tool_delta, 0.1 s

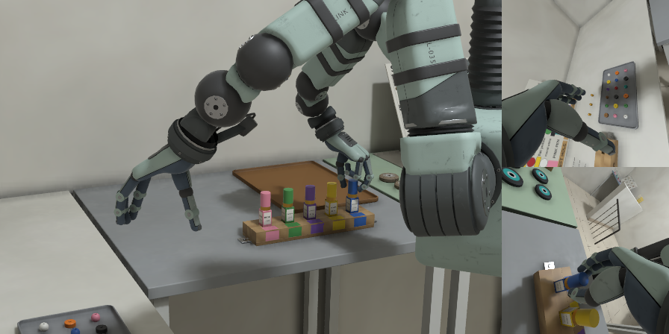R 222 552 1715, 0 100 1, 88 1 -48, 27, tips 12 19 105, 20 59 105, 5 59 105, -9 35 52. L -118 391 1059, 0 100 0, 92 0 -38, 81, tips 13 10 103, 18 -89 104, 3 -89 105, -11 -90 102. Base. Camera 1444, 0 29 96, 100 0 0

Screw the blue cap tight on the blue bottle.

R500501500500500474499t500500500i500500500m500500500r500499502 L500500500500500500500 B500500500
